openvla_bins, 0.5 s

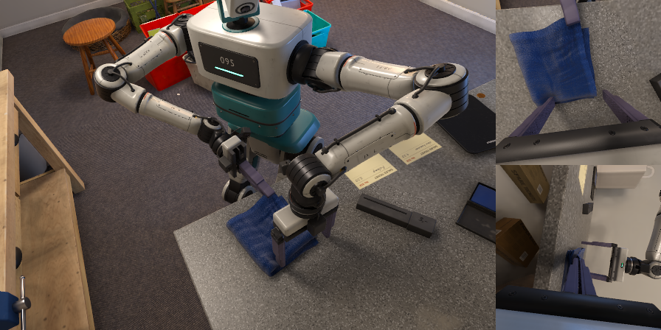R 54 74 862, 63 67 -38, 0 -49 -87, 3. L 129 188 771, 9 66 75, 85 -45 28, 119. Camera 741, -11 -65 -75

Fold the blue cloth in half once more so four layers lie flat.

138 129 126 128 128 128 1 128 128 128 128 128 128 237
